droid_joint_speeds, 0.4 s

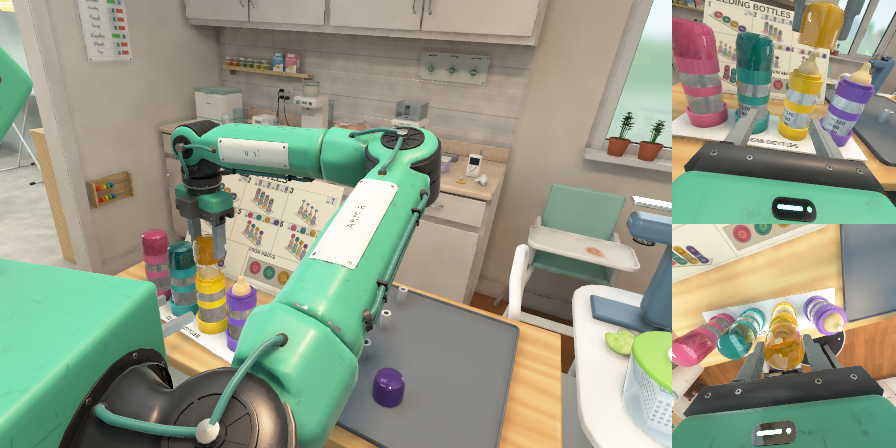R joints 111 18 -98 98 -71 86 -79, 537 0 197, 0 0 -100, -41 -91 0, 55. L joints 37 42 -78 138 146 65 76, 481 57 75, 91 -40 -10, -40 -91 -1, 77. Torso joints 617. Base. Camera -109 -344 585, 90 13 -42, 17 -98 6

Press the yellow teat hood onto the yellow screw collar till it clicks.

[-0.01, 0.00, -0.01, 0.00, -0.01, -0.01, 0.00, 0.59, 0.00, 0.00, 0.00, 0.00, 0.00, 0.00, 0.00, 0.30, 0.000, 0.000, 0.000, 0.000]
